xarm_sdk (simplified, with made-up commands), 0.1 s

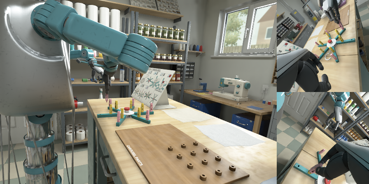R 304 -99 153, 1 3 -100, 47 88 4, 0, tips 15 36 124, 16 57 125, 7 44 63. L 377 164 153, 0 0 -100, -50 87 0, 6, tips 17 -31 107, 18 -62 108, 6 -44 74. Base. Camera -95 -855 316, 62 76 -19, 78 -62 5
right.set_servo_cartesian([304.3, -99.3, 153.5, 178.0, -0.1, 152.1])
right.set_gripper_position(0)
right.move_thumb(14.8, 35.7, 124.0)
right.move_index(15.9, 56.9, 125.4)
right.move_middle(6.9, 44.2, 63.4)
left.set_servo_cartesian([377.0, 163.6, 153.1, 179.8, -0.2, -150.0])
left.set_gripper_position(57)
left.move_thumb(17.1, -31.5, 106.7)
left.move_index(18.0, -62.3, 107.7)
left.move_middle(6.4, -43.5, 73.7)
base.move(0.0, 0.0, 0.0)

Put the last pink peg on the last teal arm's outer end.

right.set_servo_cartesian([287.9, -63.5, 137.5, 178.0, -0.1, 157.1])
right.move_thumb(17.2, 52.3, 118.1)
right.move_index(18.5, 40.6, 119.2)
right.move_middle(6.8, 44.1, 63.2)
left.set_servo_cartesian([377.1, 163.6, 153.2, 179.8, -0.2, -150.0])
left.set_gripper_position(61)
left.move_thumb(17.1, -31.4, 106.7)
left.move_index(18.0, -62.2, 107.7)
left.move_middle(6.4, -43.6, 73.9)
base.move(-0.1, -0.1, 0.0)
